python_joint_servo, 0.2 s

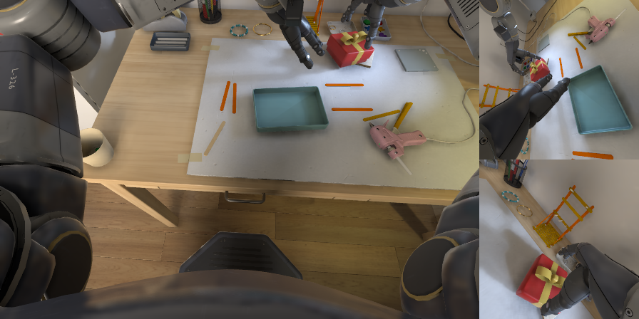R joints 34 91 -82 39 99 -56 -21, 730 -292 88, 6 3 -100, 93 37 7, 96, tips 15 -12 123, 24 106 124, 6 106 125, -10 40 66, -21 39 59. L joints 9 99 -82 69 91 -73 -6, 539 -59 131, 4 21 -98, -42 89 17, 49, tips 68 -88 87, 34 -145 95, 5 -157 97, -23 -148 93, -49 -124 82. Torso joints 380. Camera 98 3 476, 46 3 -89, 6 -100 0
right.servo_j([0.596, 1.590, -1.440, 0.672, 1.721, -0.985, -0.368])
right.gripper.move(0.096)
right.move_thumb(0.015, -0.012, 0.123)
right.move_index(0.024, 0.106, 0.124)
right.move_middle(0.006, 0.106, 0.125)
right.move_ring(-0.010, 0.040, 0.066)
right.move_little(-0.021, 0.039, 0.059)
left.servo_j([0.154, 1.733, -1.424, 1.209, 1.590, -1.282, -0.100])
left.gripper.move(0.049)
left.move_thumb(0.068, -0.088, 0.087)
left.move_index(0.034, -0.145, 0.095)
left.move_middle(0.005, -0.157, 0.097)
left.move_ring(-0.023, -0.148, 0.093)
left.move_little(-0.049, -0.124, 0.082)
torso.move(0.380)

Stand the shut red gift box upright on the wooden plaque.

right.servo_j([0.594, 1.558, -1.440, 0.668, 1.707, -0.965, -0.391])
right.move_middle(0.006, 0.107, 0.125)
right.move_ring(-0.010, 0.040, 0.065)
left.move_thumb(0.068, -0.087, 0.087)
left.move_index(0.035, -0.146, 0.093)
left.move_middle(0.006, -0.158, 0.097)
left.move_ring(-0.023, -0.149, 0.093)
left.move_little(-0.050, -0.123, 0.082)
